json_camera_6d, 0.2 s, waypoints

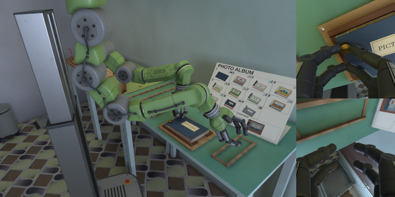R 354 151 766, 71 65 25, 62 -76 21, 30, tips 18 -23 147, 18 22 146, -18 22 146, -18 -23 146. L 162 88 1046, -3 90 44, 21 44 -87, 14, tips 18 15 147, 18 -15 147, -18 -5 142, -18 7 143. Base. Camera 611, -5 -89 -46
{"right": {"position": [0.354, 0.151, 0.766], "rotation": [-0.329, -0.002, 0.944, 0.618, -0.756, 0.214], "gripper": 0.030, "thumb": [0.018, -0.023, 0.147], "index": [0.018, 0.022, 0.146], "middle": [-0.018, 0.022, 0.146], "ring": [-0.018, -0.023, 0.146]}, "left": {"position": [0.162, 0.088, 1.046], "rotation": [0.977, -0.064, 0.203, 0.210, 0.437, -0.875], "gripper": 0.014, "thumb": [0.018, 0.015, 0.147], "index": [0.018, -0.015, 0.147], "middle": [-0.018, -0.005, 0.142], "ring": [-0.018, 0.007, 0.143]}, "base": [0.000, 0.000, 0.000]}

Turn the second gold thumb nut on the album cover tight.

{"right": {"position": [0.354, 0.151, 0.766], "rotation": [-0.329, -0.001, 0.944, 0.618, -0.756, 0.215], "gripper": 0.030, "thumb": [0.018, -0.023, 0.147], "index": [0.018, 0.023, 0.146], "middle": [-0.018, 0.022, 0.146], "ring": [-0.018, -0.023, 0.146]}, "left": {"position": [0.163, 0.084, 1.054], "rotation": [0.962, 0.157, -0.224, -0.272, 0.453, -0.849], "gripper": 0.000, "thumb": [0.018, 0.002, 0.142], "index": [0.018, 0.002, 0.139], "middle": [-0.018, 0.001, 0.140], "ring": [-0.018, 0.001, 0.140]}, "base": [0.000, 0.000, 0.000]}
